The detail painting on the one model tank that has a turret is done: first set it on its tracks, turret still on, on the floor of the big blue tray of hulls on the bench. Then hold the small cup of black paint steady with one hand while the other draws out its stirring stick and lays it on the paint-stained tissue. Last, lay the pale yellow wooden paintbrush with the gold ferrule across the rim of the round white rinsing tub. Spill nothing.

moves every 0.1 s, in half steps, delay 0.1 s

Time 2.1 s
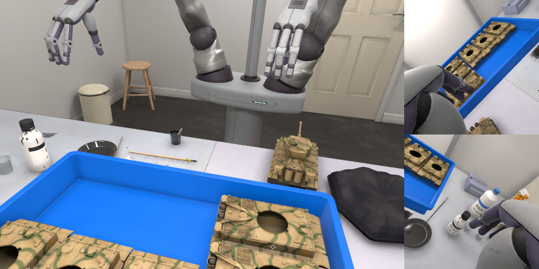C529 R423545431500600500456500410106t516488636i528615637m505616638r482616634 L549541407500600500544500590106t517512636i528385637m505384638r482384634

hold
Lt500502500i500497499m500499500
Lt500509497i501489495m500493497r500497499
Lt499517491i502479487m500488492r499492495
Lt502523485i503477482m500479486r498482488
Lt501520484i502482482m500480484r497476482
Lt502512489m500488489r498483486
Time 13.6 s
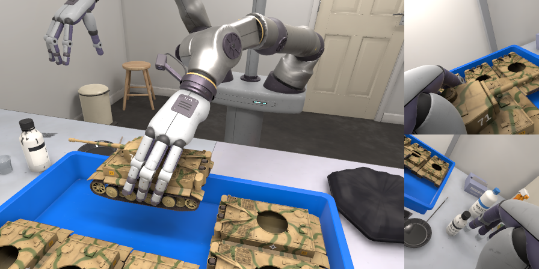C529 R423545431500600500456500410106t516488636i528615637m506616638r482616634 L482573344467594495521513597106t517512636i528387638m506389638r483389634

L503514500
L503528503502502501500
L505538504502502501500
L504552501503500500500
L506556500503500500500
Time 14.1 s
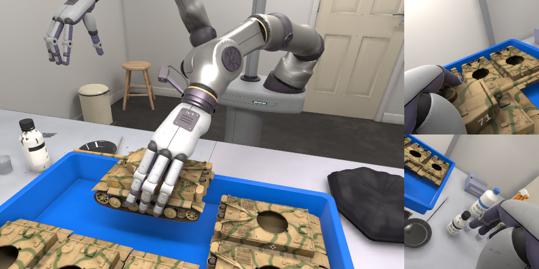C529 R423545431500600500456500410106t516488636i528615637m506616638r482616634 L483580344467594496522512597106t517512636i528387638m505389638r483389634

L503556500503502500500
L500546500503502500500
L500538500
L501530498t499480504i500512503r499505501
L500524500
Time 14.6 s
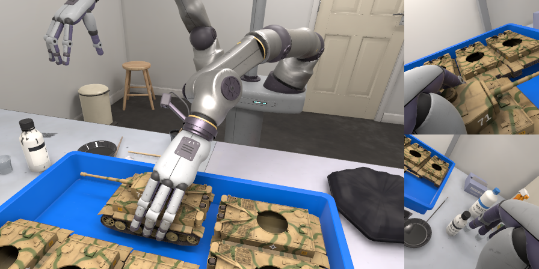C529 R423545431500600500456500410106t516488636i528615637m506616638r482616634 L483593344468595499523509597106t517512636i528387638m506389638r483389634

L499516502
L500510500
L500504500
L500502500
hold
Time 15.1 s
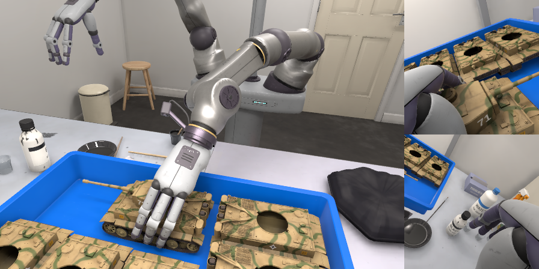C529 R423545431500600500456500410106t516488636i528615637m506616638r482616634 L483597344467595498523509597106t516513635i528387638m505389638r483389634

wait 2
L500500500t500490503i500506502m500502500r500502501
Lt501500500i500499500m500501500r500499500
Lt500501500m500499500
Li500501500m500498500r500498500
Lt500499500i500499500m500497500r500498500
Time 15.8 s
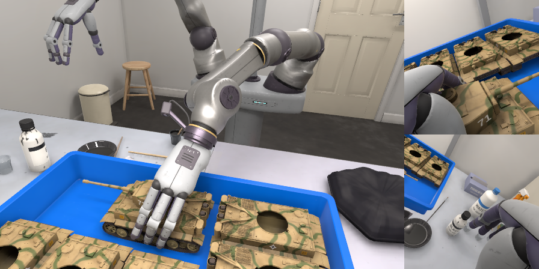C529 R423545431500600500456500410106t516488636i528615637m506616638r482616634 L483597344467595499523509597106t517516634i528384637m505388638r483388634

Lt500501500i500498499m500497499r500497500
Lt500506496i501493495m500491496r499491497
Lt500505497i501492495m500493497r499492497
Lt500501499i500497498m500495498
hold
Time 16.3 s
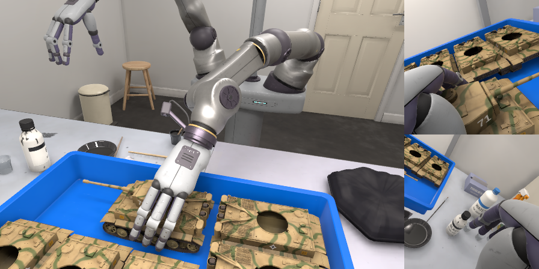C529 R423545431500600500456500410106t516488636i528615637m506616638r482616634 L483597344468595498523509597106t516520632i529378633m505380635r482379632

L500498500i500502501
L500492500t500499500
L500478500i500501500
L500460500
L500442503
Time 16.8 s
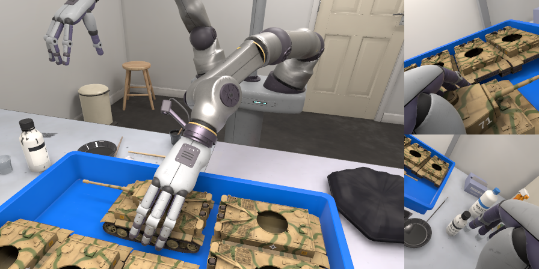C529 R423545431500600500456500410106t516488636i528615637m506616638r482616634 L483595344467595498523509597106t516518632i529379634m506379635r482378631

L502430507
L506424518501500498500
L507422532
L511428543
L513442547
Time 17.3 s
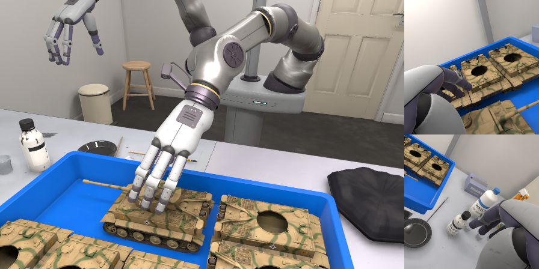C529 R423545431500600500456500410106t516488636i528615637m505616638r482616634 L484576348468595498523509597106t516518632i529379634m506379635r482378631

L512458542
L508474531
L506486518
L501494508
hold
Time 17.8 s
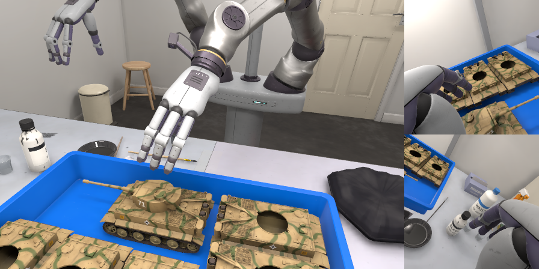C529 R423545431500600500456500410106t516488636i528615637m505616638r482616634 L486566357468595498523509597106t516518632i529379634m505379635r482378631

hold
hold
Rm500499500
Rm500486501r501492501
Rm500452492r503464500
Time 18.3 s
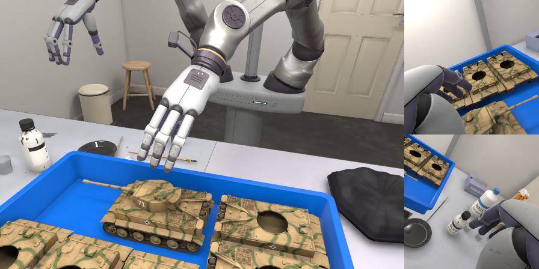C529 R423545431500600500456500410106t516488636i528615637m506615638r482616634 L486566358468595499523509597106t516518632i529379634m505379635r482378631

Rm500438479r506435483
Rm500443464r505433465
Rm500469473r503455458
Rr501482477
Rm500495491r500494490
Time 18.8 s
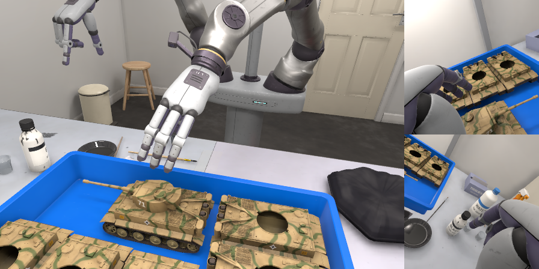C529 R423545431500600500456500410073t517488636i528615637m506540605r489535598 L486566358468595499523509597106t516518632i529379634m505379635r482378631

Rm500497494r500497493
Lm500501500
Lt500499501i500502502m500515501r501508502
Lt500497502i499504503m500546497r503533502
Lt500495503i499506503m500570479r506570486
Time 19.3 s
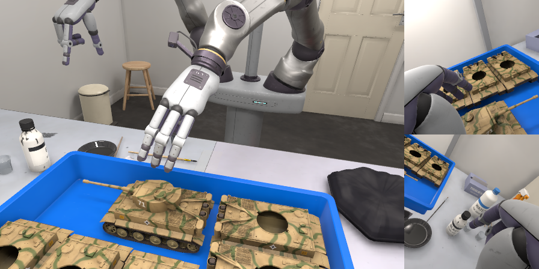C529 R423545431500600500456500410072t517488636i528615637m505536599r489531589 L486566358468595499523509597106t516518633i529380635m506389636r482383632

Lt500495503m500560470r506575466
Lm500537469r504553457
hold
Lm500506491
Lm500502496r500501495
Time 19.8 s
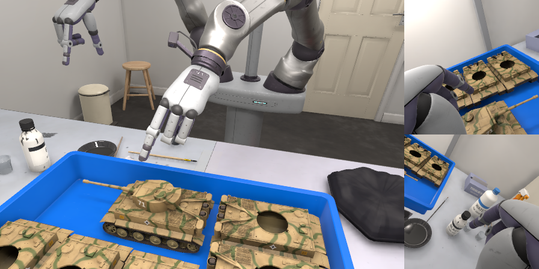C529 R423545431500600500456500410072t517488636i528615637m505536599r489531589 L486566358468595499523509597072t516512635i528386637m505462601r489469591

hold
R504504501503498497500 L500500506500500497500r500500499
R510508501505498491500t500504501i500496501 L500500513500500494500t500491501i499508501
R517514499510496485500t500509501i499490501 L498500524499500492500t501485501i499513501
R524520499512494479500t500512501i499487501 L496500533499502489500t500485501i498514501
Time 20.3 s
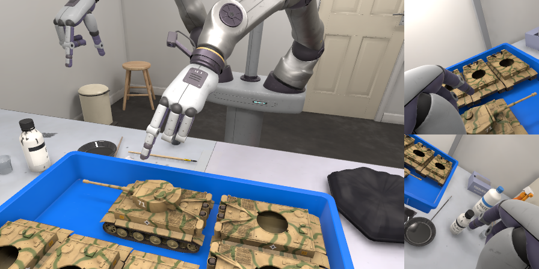C529 R425546432504600503457504410068t517490636i528612638m505536599r489531589 L486566359471596498523509597064t516507636i528391638m506463599r489469588

R528524500513492475500t500513500i499489500 L495500540499502486500t500489499i499512500
R531526500512490471500t500511500i499490500 L495502546499500483500t500490493i499511491
R534528500510490466500t500511500i499490500 L497502547499500483500t501487484i500511486
R533528501507490467500t500511500i499490500 L495502546499502483500t500487482i499512478
R533528501504490467500t500504500i499492500 L497502544500502484500t500489486i499511484
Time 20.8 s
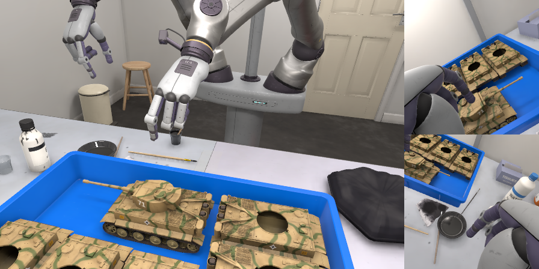C529 R434553433529595515468524408039t517509637i526593639m506536599r489531589 L486566371484599497525507597030t517484626i526412627m505463599r489469588

R533528501500492466500t500503500i500497500 L497502544500502484500t499491491i499511490
R534528503496494465500i500498500 L497502547500502482500t500490495i499510497
R530528504493496465500t500513499i499488498m500499497r500499497 L497502544500500482500t500490497i499510499
R532530506490498465500t500501500i500499500m500500499r500500499 L495502546499500483500t500497499i499505500
R533530504486500467500t500499500i500502500m500500501 L495504546499502483500t500499499i499505500
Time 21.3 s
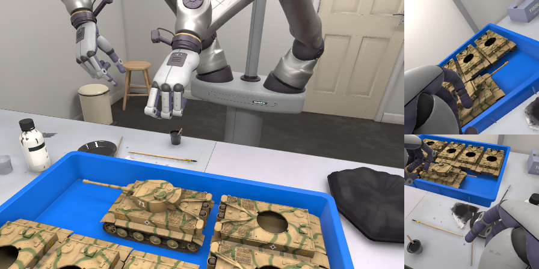C529 R444560434556582515483529406023t517519637i525582638m505536597r489530587 L486567383500600496526504596006t517468613i525429614m505463599r489469588

R532530506483502470500r500501501 L495502546499502483500
R533532507482506472500 L495504546499500483500t500498500i500502500
R533530507481510473500r500500501 L497504544500500484500t500501500
R533528507478512476500 L497502544500502484500t501497499i500504498m500501497r500501498
R535530508476516479500 L497502544500502482500t500498500i500499500m500501500r500501500
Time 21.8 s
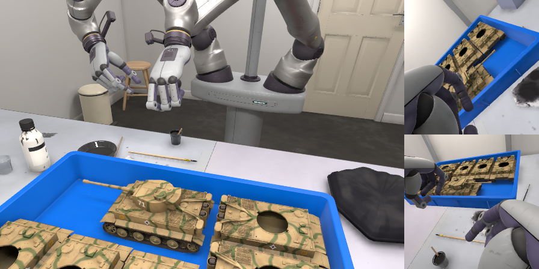C529 R455568435576565500485518403030t517515637i526587638m505536599r489531588 L485567395514599495528501596004t517468613i525432614m505463598r489469588

R536530510476520482500 L497504544500500482500t500497500i500502499m500500499r500501499
R535530508479522485500 L495504546499500483500t500500501i500498501m500499502r500500501
R536528507479524490500 L497504544499502483500
R538528508481528495500 L498506540499502483500m500500501
R538530508483530499500 L498510537499500483500
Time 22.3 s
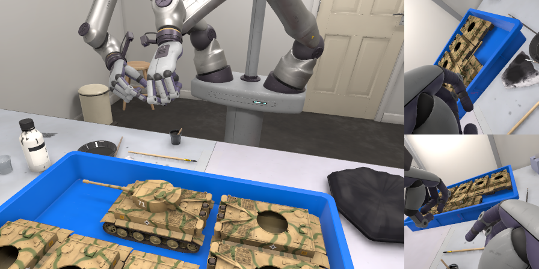C529 R465575436581552472467500406030t517515637i526587638m505536599r489531588 L485568407530595493529498596002t517466613i525433614m506463599r489470588

R536530504487530503500 L500516531499500486500
R531532500491532505500 L504526527499500486500
R526536493494530508500 L506532524499500486500
R522540490498528509500 L508538522500500487500
R520542485499524507500 L507534519501500493500
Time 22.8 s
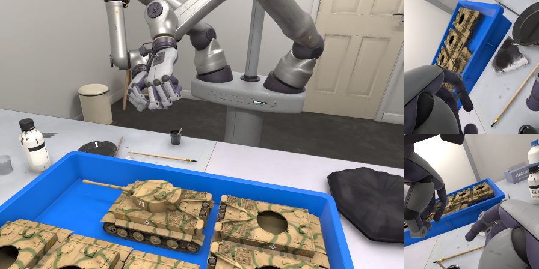C529 R473584435567551447443490418030t517515637i526587638m505536599r489531588 L486574415542590492529495596002t517466613i525432614m506464599r489470588

R516540484499518507500 L506530518501502496500
R512532486 L505520512
R509522492500504503500 L505512507500500500500
L500504503
hold
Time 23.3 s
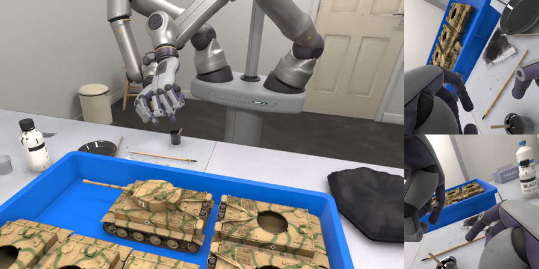C529 R477592432559554440435488425030t517515637i526587638m505536599r489531588 L488580418545589492529494596002t517466613i525432614m506464599r489470588

hold
hold
R503504497 L501502498
R508508494 L503506500
R516516487498500499500 L503514500
R523522482t500503500i500497500 L503518500
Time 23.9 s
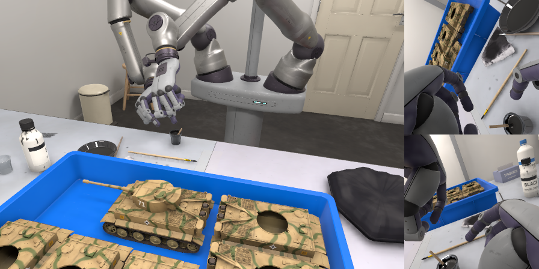C529 R478593431559554440435488425030t517515637i526587638m505536599r489531588 L488581418545589492529494596002t517466613i525432614m506464599r489470588

R526526478t500502500i500498500m500500499 L504524498498500499500
R526524478t500506499i500494499m500499496r500499496 L506524500
R522520480t500503500i500497500m500501500r500500499 L507524498
R517514483t500503500i500496500m500500499r500500499 L506520500
R510510488t499500500i500500501m500501502r500501502 L503516500
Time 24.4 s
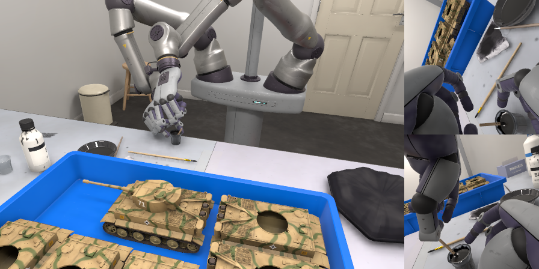C529 R485599425559554440435488425023t517520637i525582638m505536597r489530587 L489587418545589491529494596002t517466613i525432614m506464599r489470588

R505506494i500501500m500500501 L501510498
R503502497i500501500 L501504498
hold
hold
Rt500502500i499497500
Rt500508500i499491500
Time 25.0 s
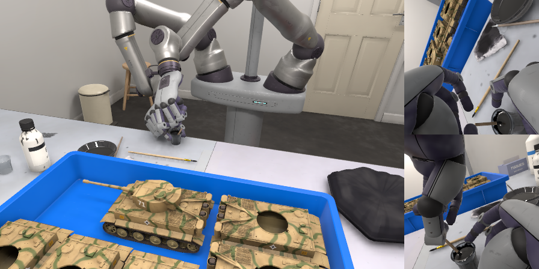C529 R486600424559554440435488425023t516520636i525582638m506536598r489531588 L490589418545589491529494596002t517466613i525432614m505464599r489470588

hold
Rt501504500i500496499m500499498r500499498
Rt500499500i500498500m500500501r500499500
Rt501500500i500497499m500500501
Rt500504499i499494499m500499497r500499497
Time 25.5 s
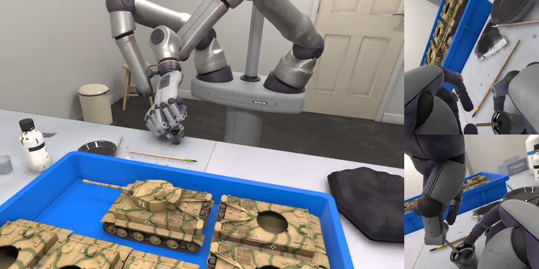C529 R486600424559554440435488425012t517526637i524574638m505536598r489530587 L490589418545589491529494596002t517466613i525432614m506464599r489470588

Rm500498495r500498495
Rm500498495r500499495
Ri500496499m500498495r500499495
Rm500498495r500499495
Rm500498495r500499495
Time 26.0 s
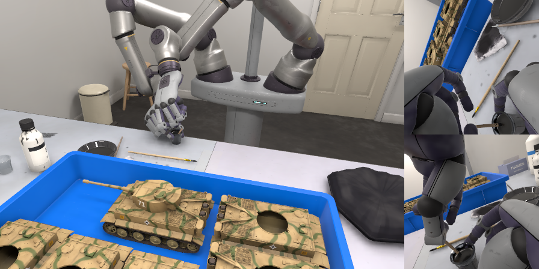C529 R486600424559554440435488425009t516527636i524571638m506534593r489529582 L490589418545589491529494596002t517466613i525432614m505464599r489470588

Rm500499496r500500496
hold
Rm500500497r500501498 L500504503
L502510504
L505516504
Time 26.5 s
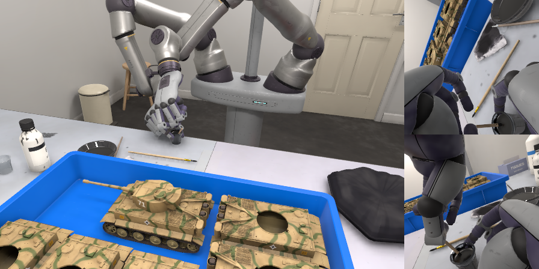C529 R486600424559554440435488425009t516527636i524571638m505532587r489528576 L490589418545589491529494596002t517466613i525432614m506464599r489470588

L507520504
L509520502501498498500
L509520502
L507514501
L504508501
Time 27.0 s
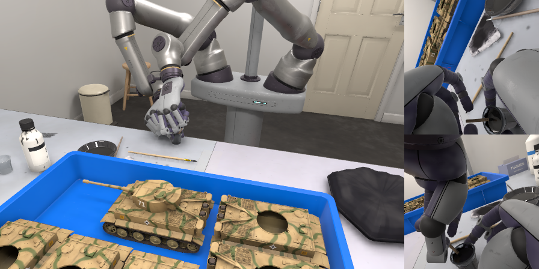C529 R486600424559554440435488425009t516527636i524571638m505532585r489529575 L492594419546588492528494596002t517466613i525432614m505464599r489470588

L501504498
hold
hold
Lt500497500i500503500
Lt500495500i500505500
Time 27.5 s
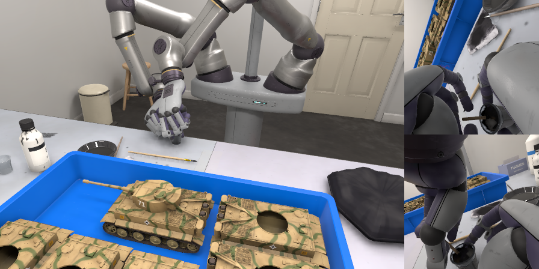C529 R486600424559554440435488425009t516527636i524571638m506532585r489529575 L492595419546588492528494596002t517466613i525432614m506464599r489470588

hold
Li500505500
Lt500498500i500505500
Lt500498500i500505500
Lt500497500i500505500
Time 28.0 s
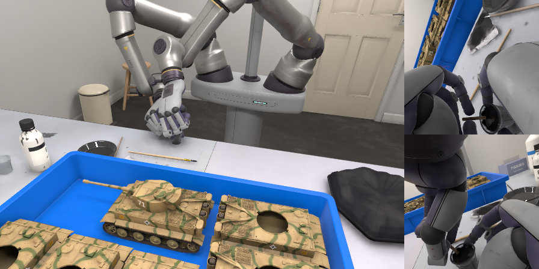C529 R486600424559554440435488425009t516527636i524571638m505532585r489529575 L492595419546588492528494596000t518461613i524440614m505464599r489470588

Lt500497500
Lt500500499i500500499
Lt500499498i500502498m500501498r500500498
Lm500502495r500502495
Lt501497498i500503498m500502495
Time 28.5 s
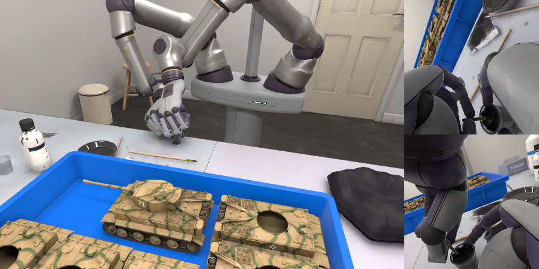C529 R486600424559554440435488425009t516527636i524571638m505532585r489529575 L492595419546588492528494596000t517459613i524443614m505464598r489470588

Lm500502495r500501495
Li500502499m500502495r500501495
Lt500498499m500502495r500501495
Li500503499m500502495r500501495
L500498500m500501495r500501495
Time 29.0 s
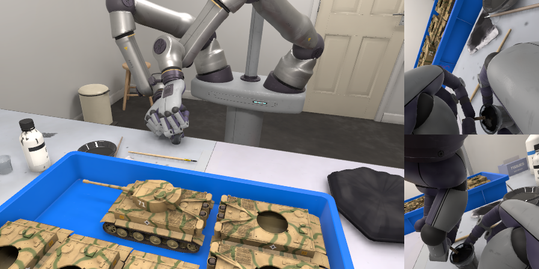C529 R486600424559554440435488425009t516527636i524571638m506532585r489529575 L492595419546588492528494596000t518458612i524444613m505467590r489472579

L501494498
L503486497t500498499m500500496r500499497
L504480495
L505470494
L509462492
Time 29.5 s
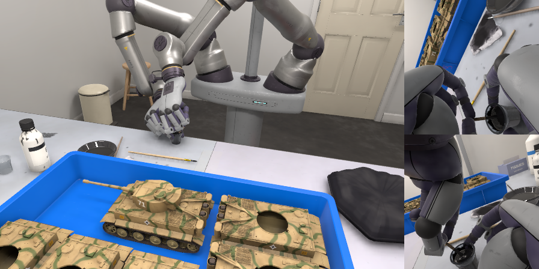C529 R486600424559554440435488425009t516527636i524571638m505532585r489529575 L493593418546588492528494596000t518458612i523444614m505468583r489472573

L509462492
L506468492
L504476495
L503484497
L501492498
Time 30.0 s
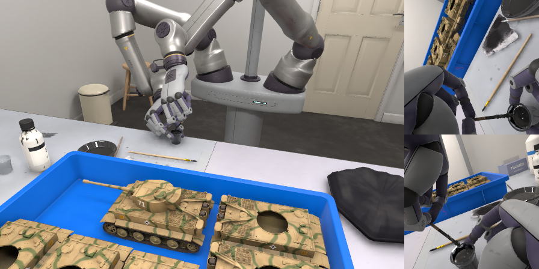C529 R486600424559554440435488425009t516527636i524571638m506532585r489529575 L495584416546588492528494596000t518458612i523444614m505468583r489472573

hold
hold
hold
L494496495499500502500
L488492487499498504500
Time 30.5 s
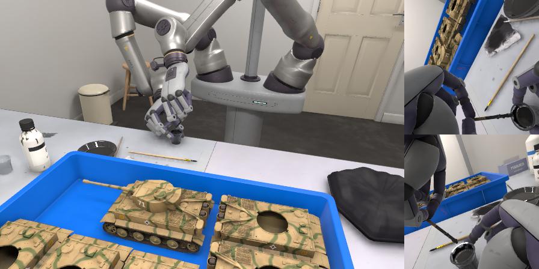C529 R486600424559554440435488425009t516527636i524571638m506532585r489529575 L495583416546588492528494596000t518458612i523444614m505468583r489472573

L481486479498492509500
L477482475497486513500
L473482472496482520500
L472486471494478526500
L472494471491476526500
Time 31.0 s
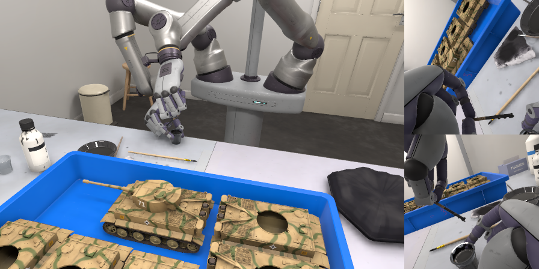C529 R486600424559554440435488425009t516527636i524571638m505532585r489529575 L489579411537593494519498598000t518458612i523444614m506468583r489472573

L472504471492474528500
L475512471494474526500
L475514471494476526500
L473516472492476528500
L473518472492474528500i500504497m500500499r500500499
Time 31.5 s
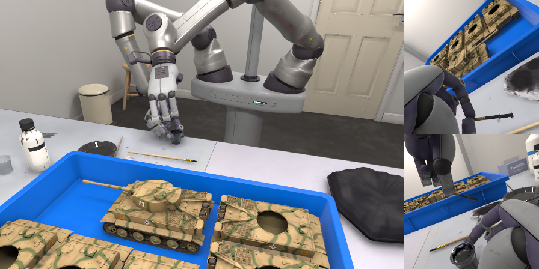C529 R486600424559554440435488425009t516527636i524571638m506532585r489529575 L481581403514599494495507600000t518458612i523444614m505468583r489472573

L472518474492474528500
L473518472492476528500
L473518472492476528500
L475520474494474526500
L475520477494476526500
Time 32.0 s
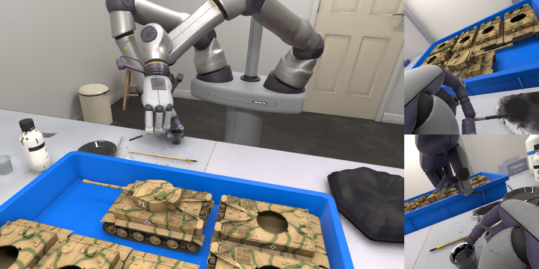C529 R486600424559554440435488425009t516527636i524571638m505532585r489529575 L472585395491599488469508595000t517458613i523444614m505468582r489472572

L477526478492476525500
L480532480492478525500
L481538482493480523500
L484542484496484517500
L486548491497490510500
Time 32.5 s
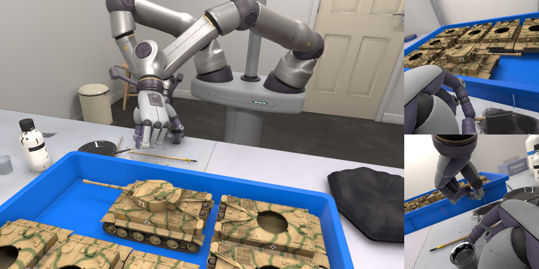C529 R486600424559554440435488425009t516527636i524571638m506532585r489529575 L466593389472593478448504585000t517458613i523444614m505468582r489472572

L494546495498494506500
L497542497
L498534499
L498524499
L500514500
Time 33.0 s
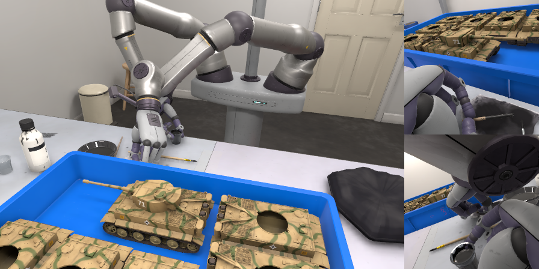C529 R486600424559554440435488425009t516527636i524571638m506532585r489529575 L464604387468592475443503582000t517458613i523444614m506468582r489472572

L500508500
hold
L500500500
hold
hold
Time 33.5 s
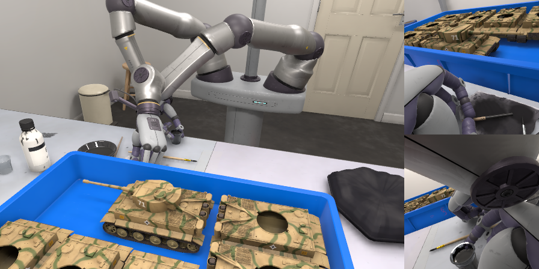C529 R486600424559554440435488425009t516527636i524571638m505532585r489529575 L464606387468592475443503582000t517458613i523444614m506468582r489472572

hold
hold
Li500502499m500499501r500500501
Lt500502500i500496499m500498507r500499507
Lt500506502i501490500m500498513r500498510
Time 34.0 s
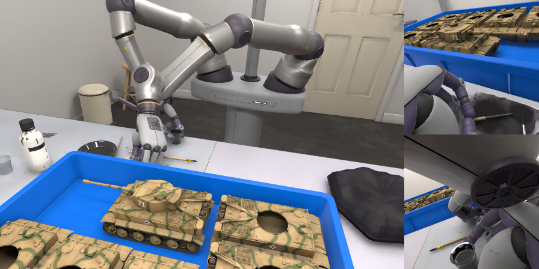C529 R486600424559554440435488425009t516527636i524571638m505532585r489529575 L464606387468592475443503582000t517458613i523444614m505468582r489472573

Lt500507501i501489501m500497513r500498510
Lm500497509r500498509
Lr500499506
Lm500499502
hold
